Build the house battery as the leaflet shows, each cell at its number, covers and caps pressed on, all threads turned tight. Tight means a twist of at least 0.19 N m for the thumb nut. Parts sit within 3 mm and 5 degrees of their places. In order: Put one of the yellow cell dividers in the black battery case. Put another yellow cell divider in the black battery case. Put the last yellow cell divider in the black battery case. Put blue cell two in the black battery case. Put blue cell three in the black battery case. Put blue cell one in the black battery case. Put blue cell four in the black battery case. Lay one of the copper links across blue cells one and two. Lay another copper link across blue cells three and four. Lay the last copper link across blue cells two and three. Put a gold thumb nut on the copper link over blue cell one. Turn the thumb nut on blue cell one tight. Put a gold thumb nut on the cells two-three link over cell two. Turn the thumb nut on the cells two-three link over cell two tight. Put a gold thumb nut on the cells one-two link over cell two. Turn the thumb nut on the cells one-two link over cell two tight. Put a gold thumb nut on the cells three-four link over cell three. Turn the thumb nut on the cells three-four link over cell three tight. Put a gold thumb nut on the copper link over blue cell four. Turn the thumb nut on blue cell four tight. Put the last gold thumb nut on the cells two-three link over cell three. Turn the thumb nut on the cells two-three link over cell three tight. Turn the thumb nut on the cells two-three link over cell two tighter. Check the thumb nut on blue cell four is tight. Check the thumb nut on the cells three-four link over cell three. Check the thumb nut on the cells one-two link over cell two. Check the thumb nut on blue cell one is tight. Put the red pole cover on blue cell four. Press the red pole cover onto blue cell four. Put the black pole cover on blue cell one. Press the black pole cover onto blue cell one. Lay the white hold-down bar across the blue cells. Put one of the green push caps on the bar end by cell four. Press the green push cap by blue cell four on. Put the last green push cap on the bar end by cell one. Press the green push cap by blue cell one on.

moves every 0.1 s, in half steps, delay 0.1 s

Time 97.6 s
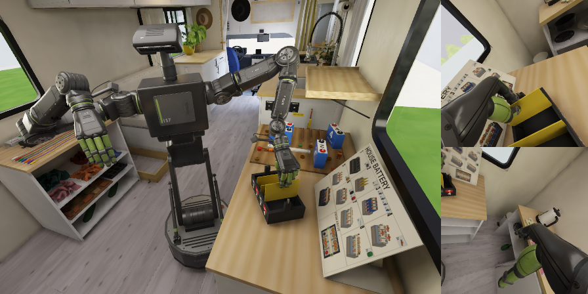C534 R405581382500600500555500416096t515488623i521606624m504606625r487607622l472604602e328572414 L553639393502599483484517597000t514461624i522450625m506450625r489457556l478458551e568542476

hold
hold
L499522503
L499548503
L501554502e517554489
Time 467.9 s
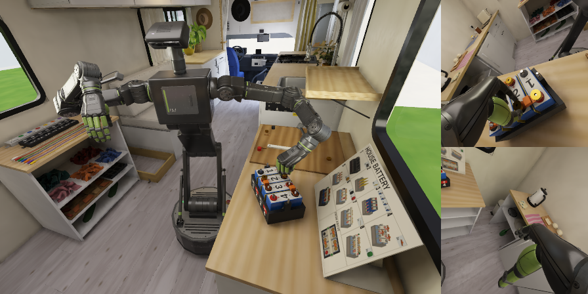C534 R388581418500600500531500405096t515488623i521606624m504606625r487607622l472604602e322572468 L561643415500600500599500516009t514471625i516437626m506455570r490459562l478460556e581586488

Lt497483496
Lt498482496i504516495
Lt499482497i501516496
Li500516496
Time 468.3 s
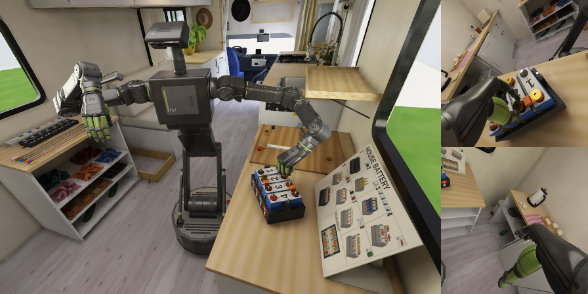C534 R388581418500600500531500405096t515488623i521606624m504606625r487607622l472604602e322572468 L561643415500600500599500516005t506468625i526440626m506455570r490459562l478460556e581586488

Lt496496500i502503500
Lt495500499i503500499
Lt495501499i503499499
Lt500504500i501497500
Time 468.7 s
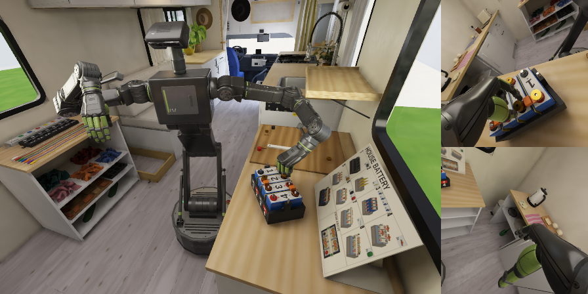C534 R388581417500600500531500405096t515488623i521606624m504606625r487607622l472604602e322572468 L561643415500600500599500516003t501466624i529441626m506455570r490459562l478460556e581586488

Lt506507500i494494500
Lt513508500i488493500
Lt515506500i486495500
Lt510501500i491500500
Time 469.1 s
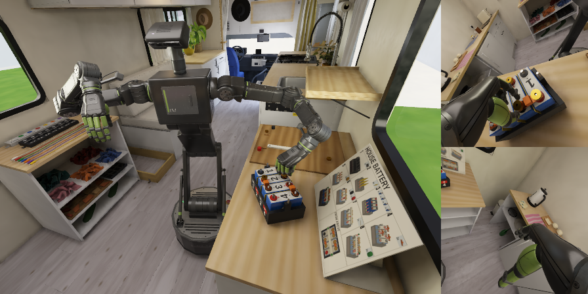C534 R388581418500600500531500405096t515488623i521606624m504606625r487607622l472604602e322572468 L561643415500600500599500516014t511474624i519434626m506455570r490459562l478460556e581586488

Lt505493499i497508499
Lt502486497i501514497
Lt501484497i502515496
Lt498486497
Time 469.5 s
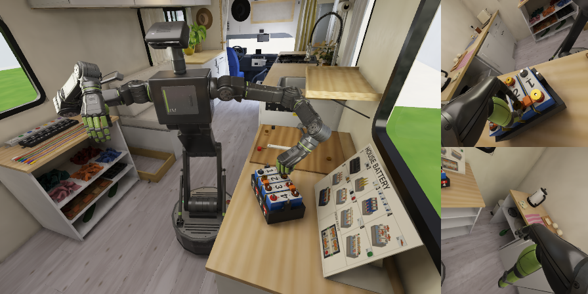C534 R388581417500600500531500405096t515488623i521606624m504606625r487607622l472604602e322572468 L561643415500600500599500516010t516471624i515437626m506455570r490459562l478460556e581586488

Lt497486497i503514496
Lt497486496
Lt497485496i505515495
Lt497484496
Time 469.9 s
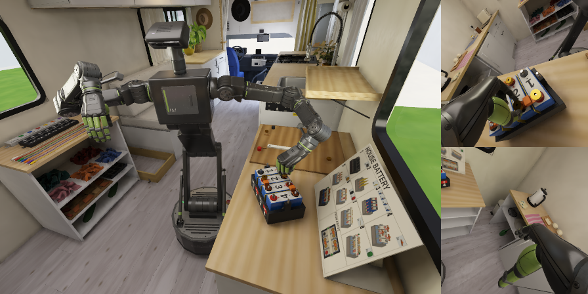C534 R388581418500600500531500405096t515488623i521606624m504606625r487607622l472604602e322572468 L561643415500600500599500516009t513470624i518437626m506455570r490459562l478460556e581586488

Lt498483497i504516496
Lt499482497i502516495
Li500517495
Lt502483497
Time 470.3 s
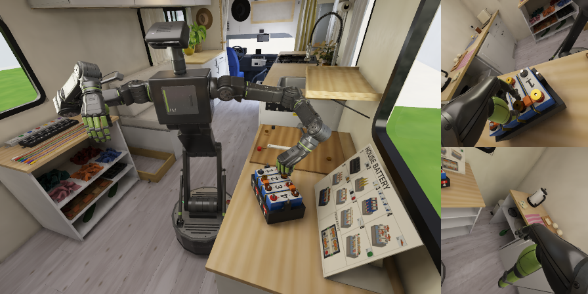C534 R388581418500600500531500405096t515488623i521606624m504606625r487607622l472604602e322572468 L561643415500600500599500516005t506468625i526440626m506455570r490459562l478460556e581586488

Lt496499500i503502500
Lt494501500i504499500
Lt497503500i503498500
Lt503506500i497495500
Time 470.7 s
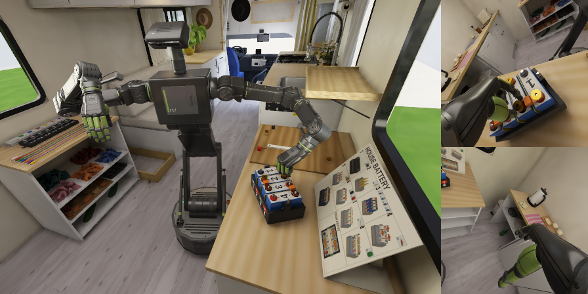C534 R388581417500600500531500405096t515488623i521606624m504606625r487607622l472604602e322572468 L561643414500600500599500516004t499467625i530441626m506455570r490459562l478460556e581586488

Lt511508500i490493500
Lt515507500i486493500
Lt513503499i489497499
Lt507496499i495505499
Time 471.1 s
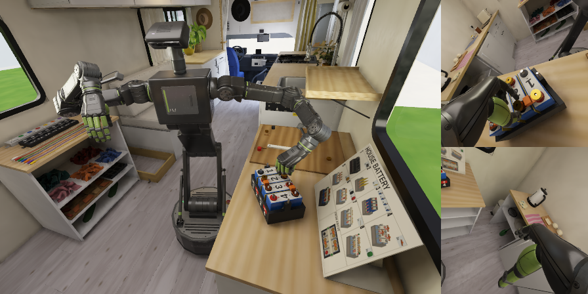C534 R388581418500600500531500405096t515488623i521606624m504606625r487607622l472604602e322572468 L561643415500600500599500516015t512474625i519433626m506455570r490459562l478460556e581586488

Lt503488498i500512498
Lt501484497i502516497
Lt498486496i502514496
Lt497486497i502514496
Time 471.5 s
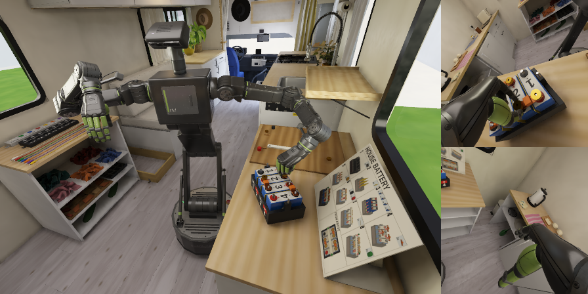C534 R388581417500600500531500405096t515488623i521606624m504606625r487607622l472604602e322572468 L561643415500600500599500516010t516471624i516437626m506455570r490459562l478460556e581586488

Lt497486496i503514495
Lt497485496
Lt497484496i504515495
Lt497483496i503515495
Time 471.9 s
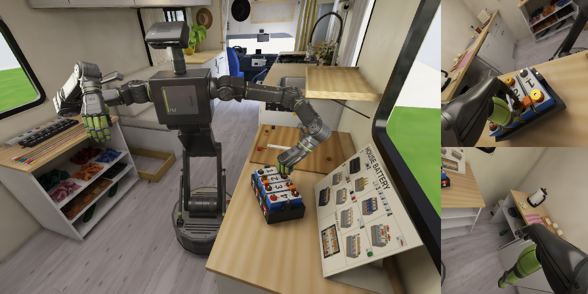C534 R388581418500600500531500405096t515488623i521606624m504606625r487607622l472604602e322572468 L561643415500600500599500516009t512470624i519438626m506455570r490459562l478460556e581586488

Lt498482497i503516496
Li501516495
Lt501482497i499516495
Lt496497499i503503499
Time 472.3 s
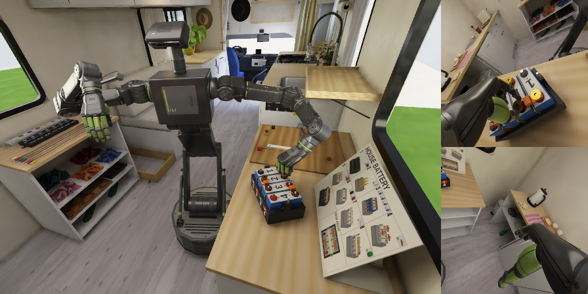C534 R388581418500600500531500405096t515488623i521606624m504606625r487607622l472604602e322572468 L561643415500600500599500516003t505466625i527441626m506455570r490459562l478460556e581586488

Lt495500500i504500500
Lt496502500i504499500
Lt500505500i499496500
Lt507507500i492493500
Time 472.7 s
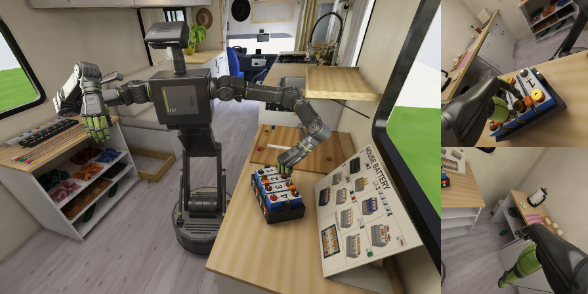C534 R388581417500600500531500405096t515488623i521606624m504606625r487607622l472604602e322572468 L561643414500600500599500516005t500468624i530440626m506455570r490459562l478460556e581586488

Lt514507500i487492500
Lt515505500i487495500
Lt509499499i492502499
Lt504491498i498510498
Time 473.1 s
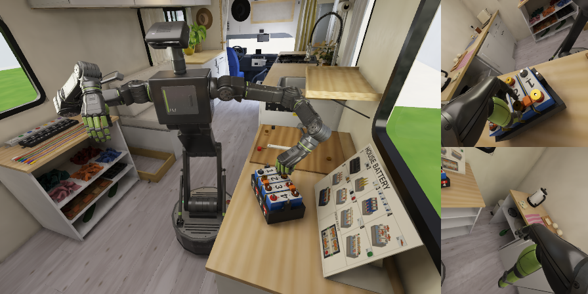C534 R388581418500600500531500405096t515488623i521606624m504606625r487607622l472604602e322572468 L561643415500600500599500516015t515474625i517433626m506455570r490459562l478460556e581586488

Lt501485497i501515497
Lt498486497i502515497
hold
Lt497486497i503514496
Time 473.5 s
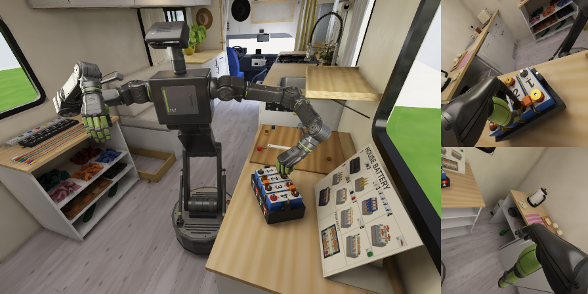C534 R388581418500600500531500405096t515488623i521606624m504606625r487607622l472604602e322572468 L561643415500600500599500516010t515471624i515437626m506455570r490459562l478460556e581586488

Lt497485496i504514495
Lt497484496i505515495
Lt497483496i504515495
Lt498483497i503516496
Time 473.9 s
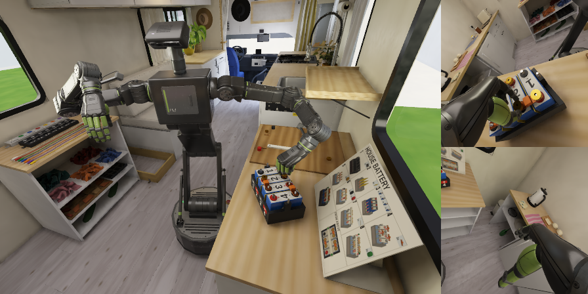C534 R388581418500600500531500405096t515488623i521606624m504606625r487607622l472604602e322572468 L561643415500600500599500516009t511470624i520438626m506455570r490459562l478460556e581586488

Lt499482497i501516495
Li500516495
Lt496496499i503504499
Lt496499500i504501500
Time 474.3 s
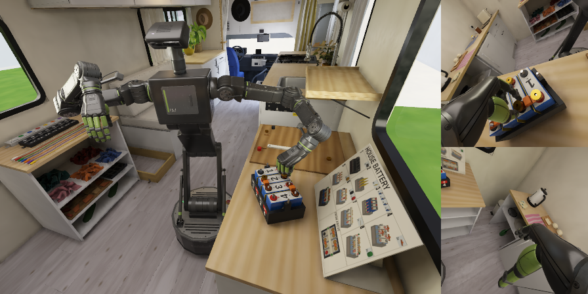C534 R388581418500600500531500405096t515488623i521606624m504606625r487607622l472604602e322572468 L561643415500600500599500516003t503466624i527441626m506455570r490459562l478460556e581586488

Lt495501500i504499500
Lt498503500i501497500
Lt504506500i495494500
Lt512508500i489493500
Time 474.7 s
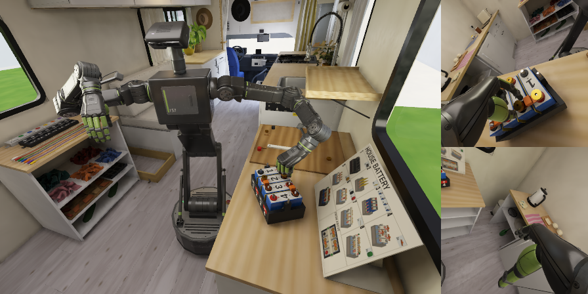C534 R388581417500600500531500405096t515488623i521606624m504606625r487607622l472604602e322572468 L561643414500600500599500516007t501469625i529438626m506455570r490459562l478460556e581586488

Lt515506500i486494500
Lt512502499i490499499
Lt506494499i496506499
Lt502487497i500513497
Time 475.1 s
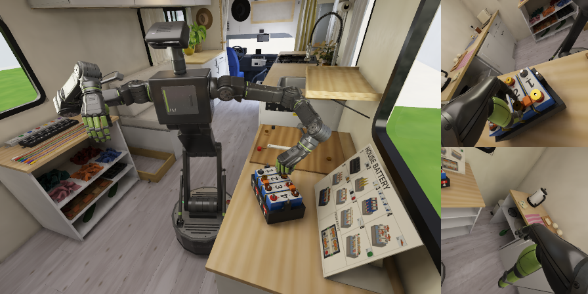C534 R388581417500600500531500405096t515488623i521606624m504606625r487607622l472604602e322572468 L561643415500600500599500516013t516473624i515435625m506455570r490459562l478460556e581586488

L499498503t501485497i502515497
Lt498486497i502514496
Li503514496
Lt497486496
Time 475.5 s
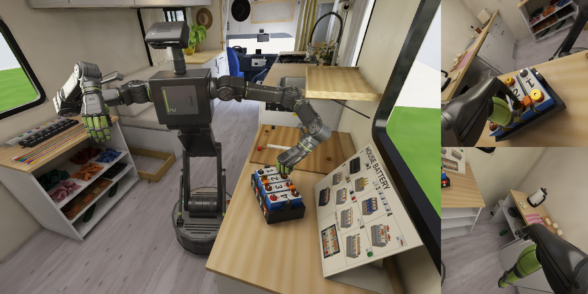C534 R388581418500600500531500405096t515488623i521606624m504606625r487607622l472604602e322572468 L561643415500600500599500516009t515471624i515437626m506455570r490459562l478460556e581586488

Lt497485496i504515495
Lt497484496i505515495
Lt497483497i504516496
Li502516495
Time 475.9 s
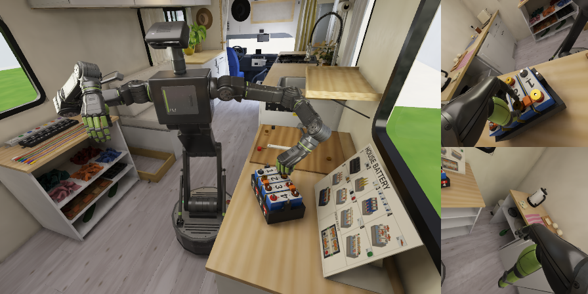C534 R388581418500600500531500405096t515488623i521606624m504606625r487607622l472604602e322572468 L561643415500600500599500516007t509469624i523439626m506455570r490459562l478460556e581586488

Lt501482497i500516495
Li498516495
Lt496497500i503502500
Lt495501500i504499500
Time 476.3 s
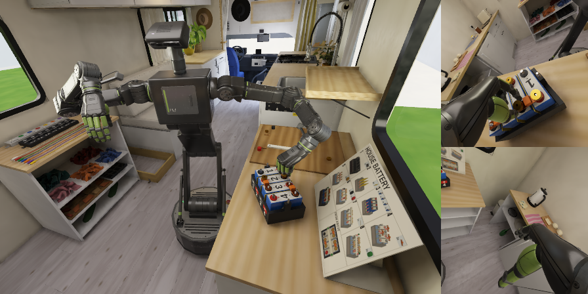C534 R388581418500600500531500405096t515488623i521606624m504606625r487607622l472604602e322572468 L561643415500600500599500516003t503466625i527441626m506455570r490459562l478460556e581586488

Lt496502500
Lt502505500i499495500
Lt509508500i491493500
Lt514507500i486493500
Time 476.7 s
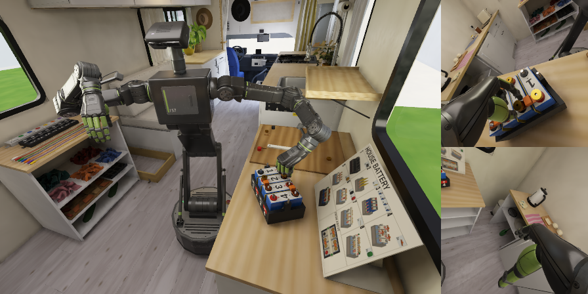C534 R388581417500600500531500405096t515488623i521606624m504606625r487607622l472604602e322572468 L561643415500600500599500516009t503470625i527437626m506455570r490459562l478460556e581586488

Lt514504499i488497499
Lt509497499i494503499
Lt504490498i499510498
Lt501485497i502515497
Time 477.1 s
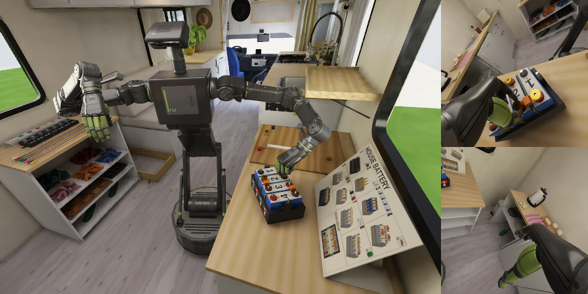C534 R388581418500600500531500405096t515488623i521606624m504606625r487607622l472604602e322572468 L561643415500600500599500516012t516472624i516435625m506455570r490459562l478460556e581586488

Lt497486497i502515497
Li502514496
Lt497486497i502514496
Lt497485496i504514495
Lt497484496i505515495
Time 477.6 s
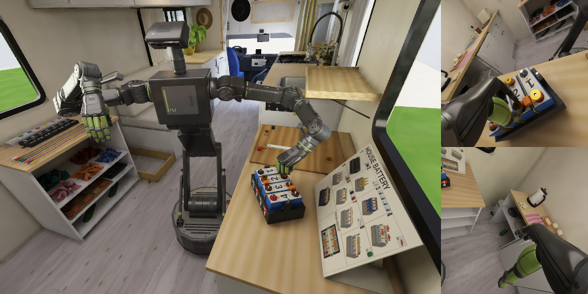C534 R388581418500600500531500405096t515488623i521606624m504606625r487607622l472604602e322572468 L561643415500600500599500516010t514471625i516437626m506455570r490459562l478460556e581586488

Lt497483496
Lt498482497i502516496
hold
Lt501482497i499516495
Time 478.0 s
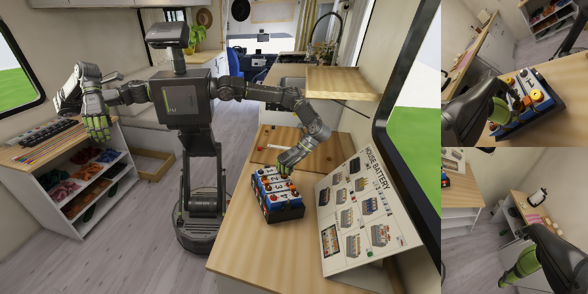C534 R388581418500600500531500405096t515488623i521606624m504606625r487607622l472604602e322572468 L561643415500600500599500516006t507469625i524439626m506455570r490459562l478460556e581586488

Lt496496499i503504499
Lt495499499i505501499
Lt495501499i504499499
Lt499504500i500497500
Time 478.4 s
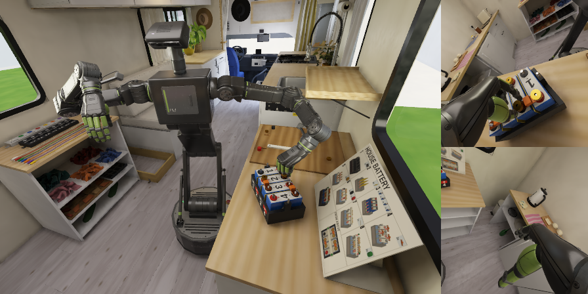C534 R388581418500600500531500405096t515488623i521606624m504606625r487607622l472604602e322572468 L561643415500600500599500516003t502466624i529441626m506455570r490459562l478460556e581586488

Lt506507500i494493500
Lt513508500i488493500
Lt515506500i486495500
Lt510500500i491500500
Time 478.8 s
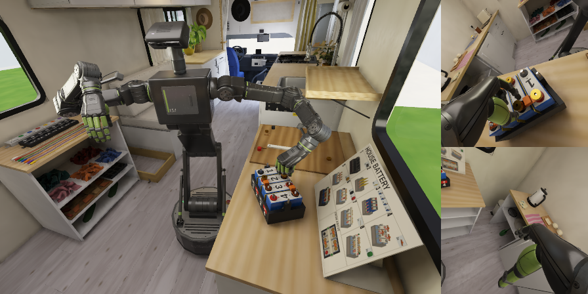C534 R388581418500600500531500405096t515488623i521606624m504606625r487607622l472604602e322572468 L561643415500600500599500516013t509473624i521434626m506455570r490459562l478460556e581586488

Lt505492499i497508499
Lt502486497i502514497
Lt501485497i502515497
Lt498486497i502514496
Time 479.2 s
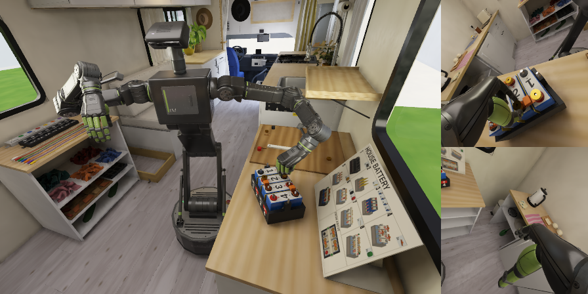C534 R388581417500600500531500405096t515488623i521606624m504606625r487607622l472604602e322572468 L561643415500600500599500516010t516471624i516437626m506455570r490459562l478460556e581586488

Lt497486497i502514496
Lt497486496i504514495
Lt497485496i504515495
Lt497484496i504515495
Lt498483497i503516496
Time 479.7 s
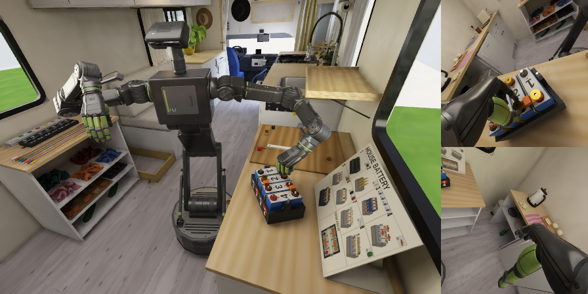C534 R388581418500600500531500405096t515488623i521606624m504606625r487607622l472604602e322572468 L561643415500600500599500516009t512470624i519438626m506455570r490459562l478460556e581586488

Lt499482497i502516495
Li500516495
Li498516495
Lt496498499i504502499
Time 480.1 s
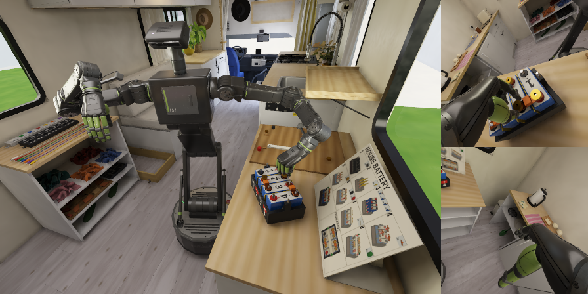C534 R388581418500600500531500405096t515488623i521606624m504606625r487607622l472604602e322572468 L561643415500600500599500516004t505467625i526440626m506455570r490459562l478460556e581586488

Lt494501500i505499500
Lt496502500i502498500
Lt503506500i497494500
Lt511507500i490492500
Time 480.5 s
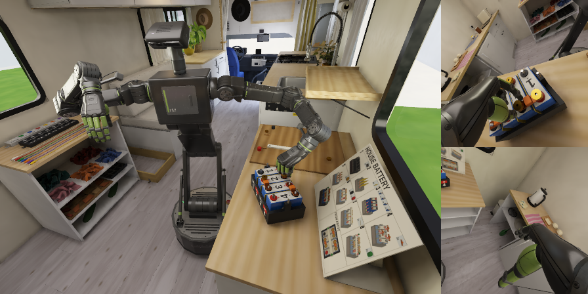C534 R388581417500600500531500405096t515488623i521606624m504606625r487607622l472604602e322572468 L561643414500600500599500516004t499467624i530441626m506455570r490459562l478460556e581586488

Lt515507500i486493500
Lt513503500i489498500
Lt507496499i495505499
Lt503488498i500513498
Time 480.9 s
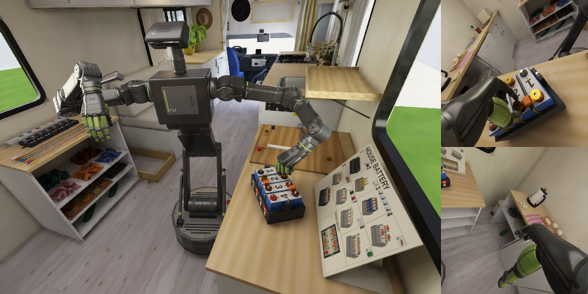C534 R388581418500600500531500405096t515488623i521606624m504606625r487607622l472604602e322572468 L561643415500600500599500516015t514474625i517433626m506455570r490459562l478460556e581586488

Lt501484497i502516497
Lt498486497i502515496
Lt497486496
Lt497486496i503514495
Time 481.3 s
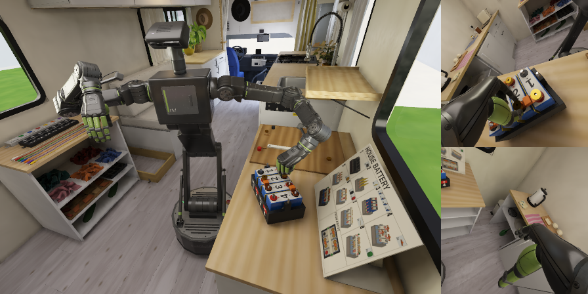C534 R388581417500600500531500405096t515488623i521606624m504606625r487607622l472604602e322572468 L561643415500600500599500516010t516471625i516437626m506455570r490459562l478460556e581586488

Lt497485496i504514495
Lt496484496i504515495
Lt497483496i503515495
Lt498482497i502516496
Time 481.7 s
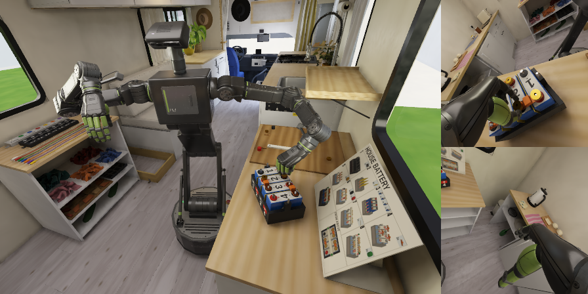C534 R388581418500600500531500405096t515488623i521606624m504606625r487607622l472604602e322572468 L561643415500600500599500516009t511470625i520438626m506455570r490459562l478460556e581586488

Lt500482497i502516495
Li500516495
Lt496497499i503503499
Lt495500500i504500500
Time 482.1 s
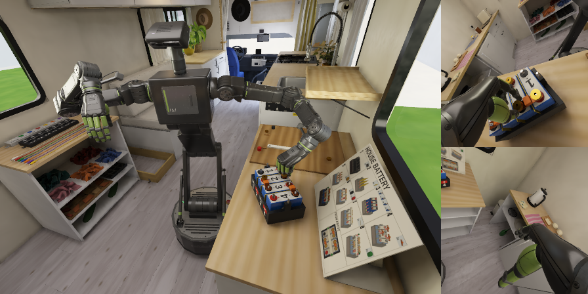C534 R388581418500600500531500405096t515488623i521606624m504606625r487607622l472604602e322572468 L561643415500600500599500516003t504466625i528441626m506455570r490459562l478460556e581586488

Lt495501500i503499500
L499498503t500504500i499496500
Lt508507500i492493500
Lt514508500i487492500
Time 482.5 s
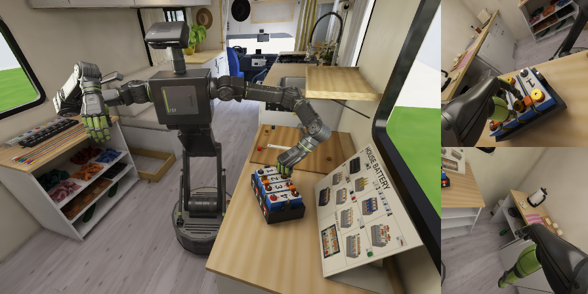C534 R388581417500600500531500405096t515488623i521606624m504606625r487607622l472604602e322572468 L561643414500600500599500516006t500468625i529439626m506455570r490459562l478460556e581586488

Lt515506500i487495500
Lt509499499i492502499
Lt504491498i498510498
Lt501485497i501515497
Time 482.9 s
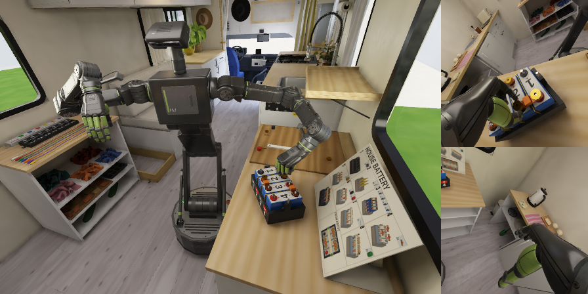C534 R388581417500600500531500405096t515488623i521606624m504606625r487607622l472604602e322572468 L561644415500600500599500516013t516473624i515435625m506455570r490459562l478460556e581586488

Lt498485497i503515497
hold
Lt498486496i503514495
Lt497485496i503515495
